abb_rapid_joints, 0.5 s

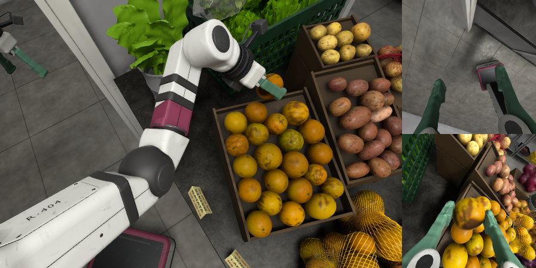R joints 42 25 60 -14 -83 -138, 583 -492 1050, 29 -61 -74, -74 -63 23, 59. L joints 52 6 63 11 -112 13, 562 212 1010, 0 0 -100, 0 -100 0, 100. Torso joints 870. Camera 215 -438 1477, 44 16 -89, 21 -97 -7
T_ROB_R: MoveAbsJ [42.4,25.5,60.0,-13.8,-83.5,-137.6], vmax, fine, tool0;
T_ROB_R: g_MoveTo 58.6;
T_ROB_L: MoveAbsJ [52.4,6.4,62.6,11.3,-112.5,13.0], vmax, fine, tool0;
T_ROB_L: g_MoveTo 100.0;
Set_torso [870.1];

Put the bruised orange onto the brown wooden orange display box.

T_ROB_R: MoveAbsJ [41.5,25.4,49.9,-16.3,-72.6,-133.2], vmax, fine, tool0;
T_ROB_R: g_MoveTo 49.2;
T_ROB_L: MoveAbsJ [52.4,6.4,62.7,11.3,-112.6,13.0], vmax, fine, tool0;
